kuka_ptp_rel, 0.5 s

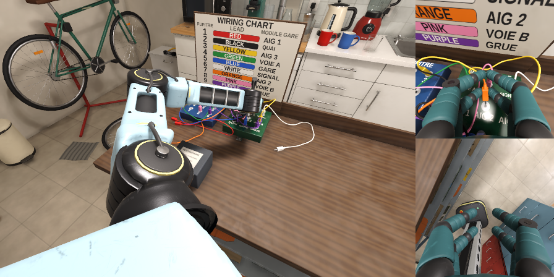R joints 116 72 -100 119 -76 99 -29, 396 -285 195, 0 0 -100, -23 -97 0, 25, tips 19 -20 131, 19 20 131, -19 20 131, -19 -20 131. L joints 64 86 -81 96 -152 56 -3, 524 623 86, 53 62 -57, 76 -65 0, 0, tips 18 9 130, 19 -6 129, -19 -11 131, -19 13 131. Torso joints 679. Base. Head 66 44. Camera 86 76 534, 29 66 -69, 92 -40 0

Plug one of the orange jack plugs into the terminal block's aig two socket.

R: GRIP(24.5)
L: PTP_REL {A1 -0.68, A2 0.32, A3 -0.36, A4 1.36, A5 -1.04, A6 0.47, A7 1.67}
L: SET_thumb({thumb_x 0.0, thumb_y -21.8, thumb_z -12.6})
L: SET_index({index_x 0.0, index_y 29.7, index_z -21.8})
L: SET_middle({middle_x 0.0, middle_y 29.1, middle_z -21.8})
L: SET_ring({ring_x 0.0, ring_y -30.2, ring_z -20.9})
